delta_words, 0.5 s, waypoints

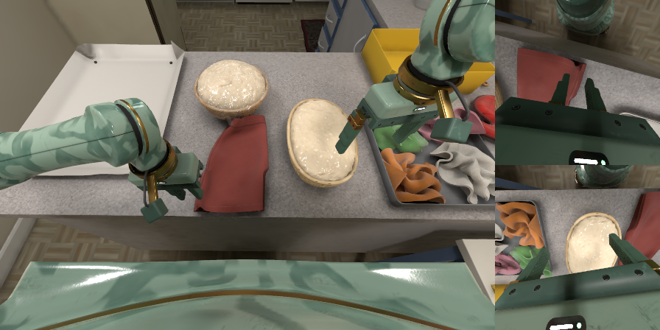R 233 319 236, 0 100 0, -98 0 -20, 110. L -123 419 170, 17 98 -1, -98 17 2, 30. Base. Head 0 60. Camera 499, 0 87 50, 100 0 0

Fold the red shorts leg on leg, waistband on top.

R left 39 away 14 ccw 9 close 13 L left 12 up 15 away 3 cw 2 open 3
